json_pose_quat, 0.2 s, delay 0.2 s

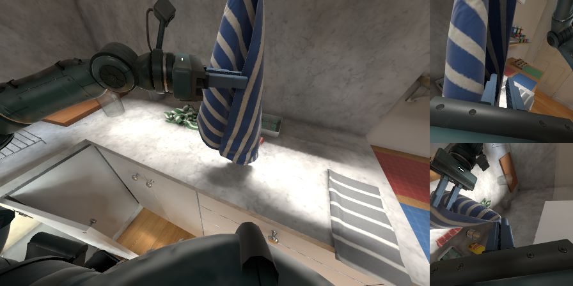R 451 22 1446, 36 75 -55, 21 51 83, 2. L 407 33 1262, 37 -92 -14, -93 -37 0, 18. Base. Head 12 42. Camera 111 17 1358, 73 15 -67, 21 -98 0
{"right": {"position": [0.451, 0.022, 1.446], "rotation": [0.113, 0.184, 0.861, 0.460], "gripper": 0.002}, "left": {"position": [0.407, 0.033, 1.262], "rotation": [0.366, 0.625, -0.424, 0.544], "gripper": 0.018}, "base": [0.000, 0.000, 0.000], "head": [0.209, 0.733]}

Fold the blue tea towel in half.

{"right": {"position": [0.451, 0.021, 1.446], "rotation": [0.112, 0.184, 0.861, 0.461], "gripper": 0.000}, "left": {"position": [0.412, 0.020, 1.263], "rotation": [0.365, 0.625, -0.424, 0.544]}, "head": [0.211, 0.733]}
